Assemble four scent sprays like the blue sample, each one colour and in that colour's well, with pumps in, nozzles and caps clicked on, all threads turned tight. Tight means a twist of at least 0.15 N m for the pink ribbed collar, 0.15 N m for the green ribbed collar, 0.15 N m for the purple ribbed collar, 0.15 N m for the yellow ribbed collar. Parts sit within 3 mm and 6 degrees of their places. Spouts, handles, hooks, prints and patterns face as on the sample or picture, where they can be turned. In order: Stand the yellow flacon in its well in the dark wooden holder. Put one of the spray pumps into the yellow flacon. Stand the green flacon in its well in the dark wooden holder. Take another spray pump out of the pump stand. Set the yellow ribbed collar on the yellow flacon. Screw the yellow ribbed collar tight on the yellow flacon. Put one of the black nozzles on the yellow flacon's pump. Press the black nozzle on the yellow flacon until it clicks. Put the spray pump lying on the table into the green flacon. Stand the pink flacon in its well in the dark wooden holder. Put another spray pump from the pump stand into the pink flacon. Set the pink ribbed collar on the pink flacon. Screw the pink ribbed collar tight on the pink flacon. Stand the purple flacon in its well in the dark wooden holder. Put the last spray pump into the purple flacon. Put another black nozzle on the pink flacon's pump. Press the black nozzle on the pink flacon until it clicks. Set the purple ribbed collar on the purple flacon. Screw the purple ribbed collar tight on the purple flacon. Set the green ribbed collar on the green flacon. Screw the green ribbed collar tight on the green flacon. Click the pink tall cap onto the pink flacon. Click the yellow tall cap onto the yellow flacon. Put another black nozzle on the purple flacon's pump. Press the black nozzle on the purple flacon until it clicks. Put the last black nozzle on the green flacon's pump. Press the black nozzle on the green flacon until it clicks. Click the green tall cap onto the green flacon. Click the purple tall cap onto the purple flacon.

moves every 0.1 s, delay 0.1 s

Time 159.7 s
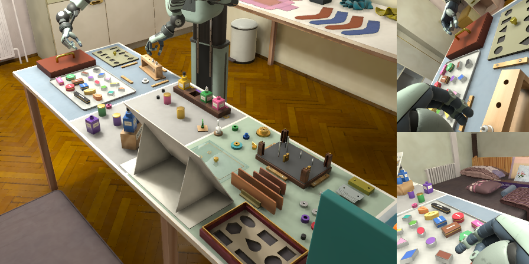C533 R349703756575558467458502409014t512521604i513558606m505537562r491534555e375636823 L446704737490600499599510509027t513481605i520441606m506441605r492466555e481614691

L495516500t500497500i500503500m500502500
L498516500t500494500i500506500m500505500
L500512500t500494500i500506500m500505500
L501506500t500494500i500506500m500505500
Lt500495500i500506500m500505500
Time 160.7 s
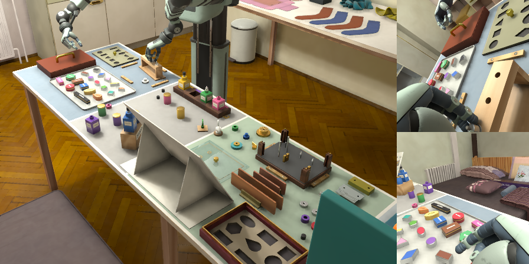C533 R349703756574558467458502409014t512521604i513558606m505537562r491534555e375636823 L444712737490600499599510509007t512472606i520453607m506452606r492466555e481622688

Lt501491497i499505498m499502498r500500499
Lr500500497
Li499504499
L501500500
L501497500r500500498
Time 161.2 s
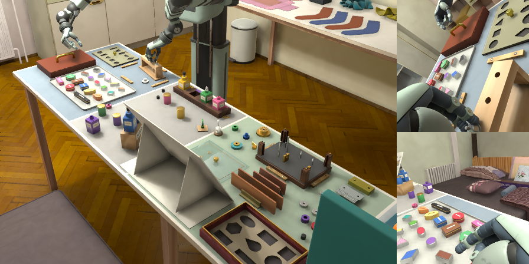C533 R349703756574558467458502409014t512521604i513558606m505537562r491534555e375636823 L444712737490600499599510509004t512471605i521455606m505453605r492466553e481622688

L501492500
L501484501t501494498r500499498
L501477501
L502472501e504475505
L502469501
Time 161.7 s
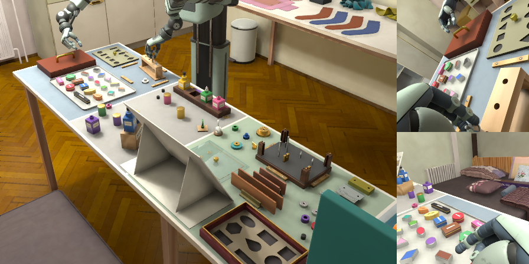C533 R349704756575558467458502409014t512521604i513558606m505537562r491534555e375636823 L443706737490599499599510509004t512470605i521455606m505453605r492465551e482616689

L500469497500499500500
L498472492500498500500
L496478482500497500500
L494483471500496500500
L495489460500495499500e537505471
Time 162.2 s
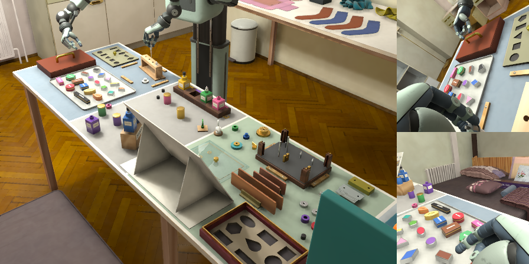C533 R349703756575558467458502409014t512521604i513558606m505537562r491534555e375636823 L442691733490600499599510512004t512470605i521455606m505453605r492465550e490602688

L499494452500494499500e541511470
L507496449500493499500e545511473
L515497449499493500500
L522497451499494500500
L527497453500494499500
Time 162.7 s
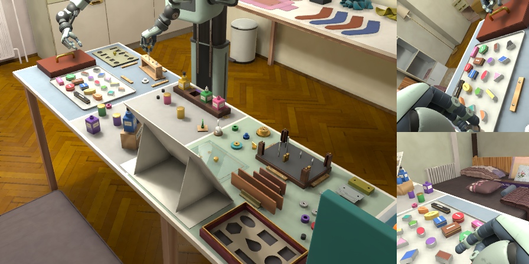C533 R349704756575558467458502409014t512521604i513558606m505537562r491534555e375636823 L443687707492600497597509523004t512470605i521455606m505453605r492465550e514606673

L531497455500494499500
L534497457500494499500e557513496
L537497459499494499500
L540497462499494499500
L542496466500494499500
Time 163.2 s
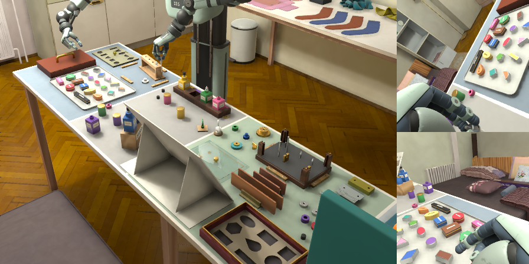C533 R349703756575558467458502409014t512521604i513558606m505537562r491534555e375636823 L460686682494600496594507534004t512470605i521455606m505453605r492465550e546612670

L545496468500494499500
L547497471500494499500
L549497474500493499500
L551496477500492499500
L552496480500492499500
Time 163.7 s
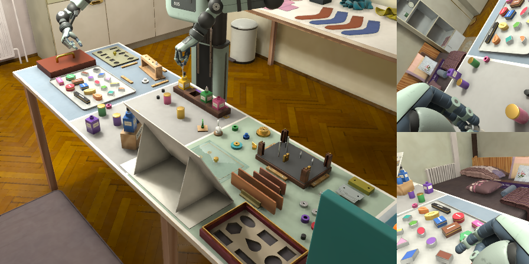C533 R349703756575558467458502409014t512521604i513558606m505537562r491534555e375636823 L484684665496600495589506545004t512470605i521455606m505453605r492465550e576621680

L551499481500491498500
L548502479500491498500
L543506476500491499500t502493498i498505498m500503499
L537511475500492499500t502494499
L527514478500494499500i499504499
